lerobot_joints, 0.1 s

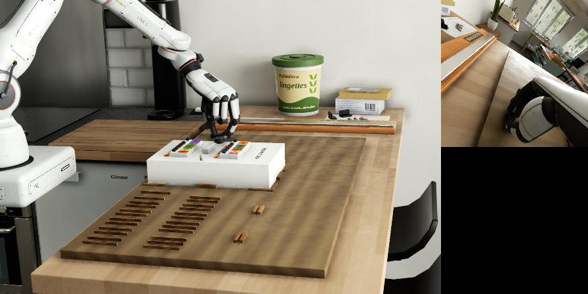R joints -57 35 92 -63 60 87, 515 476 39, 0 1 -100, 96 -27 0, 17, tips 20 44 177, 34 84 177, 8 81 177, -14 57 89, -30 56 80. Torso joints 582. Base. Camera 1033 -1577 544, -24 94 -25, 97 24 -4
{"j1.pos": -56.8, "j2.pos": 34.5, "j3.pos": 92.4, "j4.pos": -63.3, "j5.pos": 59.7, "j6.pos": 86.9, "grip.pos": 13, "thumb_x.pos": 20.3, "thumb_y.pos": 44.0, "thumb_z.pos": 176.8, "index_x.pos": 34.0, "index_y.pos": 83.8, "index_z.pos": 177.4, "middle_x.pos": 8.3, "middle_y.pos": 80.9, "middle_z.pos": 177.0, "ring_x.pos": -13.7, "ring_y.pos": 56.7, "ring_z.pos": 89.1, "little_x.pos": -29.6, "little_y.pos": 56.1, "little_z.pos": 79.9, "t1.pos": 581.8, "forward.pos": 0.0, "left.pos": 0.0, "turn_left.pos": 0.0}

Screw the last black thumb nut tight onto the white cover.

{"j1.pos": -56.8, "j2.pos": 35.0, "j3.pos": 92.5, "j4.pos": -64.3, "j5.pos": 59.8, "j6.pos": 87.8, "grip.pos": 2, "thumb_x.pos": 22.7, "thumb_y.pos": 62.1, "thumb_z.pos": 171.7, "index_x.pos": 32.8, "index_y.pos": 78.0, "index_z.pos": 175.5, "middle_x.pos": 8.2, "middle_y.pos": 76.9, "middle_z.pos": 175.6, "ring_x.pos": -13.7, "ring_y.pos": 57.2, "ring_z.pos": 85.1, "little_x.pos": -29.4, "little_y.pos": 56.9, "little_z.pos": 76.9, "t1.pos": 581.5, "forward.pos": 0.0, "left.pos": 0.1, "turn_left.pos": 0.0}
